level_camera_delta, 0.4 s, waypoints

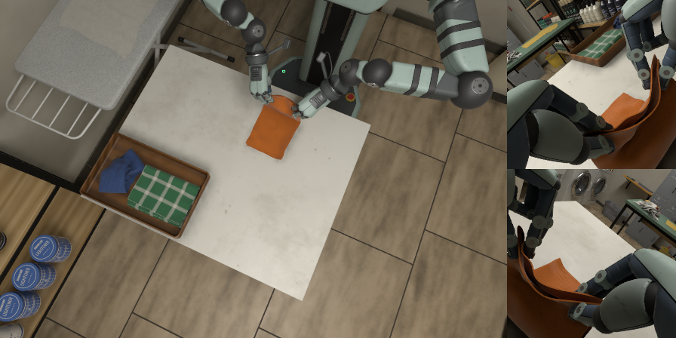R 42 955 480, 31 93 -21, -20 -15 -97, 0, tips 13 30 105, 20 40 105, 6 40 106, -8 36 47. L 119 955 445, -36 92 13, 65 15 74, 0, tips 11 -29 106, 21 -38 104, 5 -41 106, -9 -36 46. Base. Camera 1065, -1 96 27, 100 1 0

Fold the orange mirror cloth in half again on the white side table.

R480509464534507490500t502521492i496492496m497489493r500499501 L481508462528494479500t503477491i495509496m499511494r500500500 B500500500
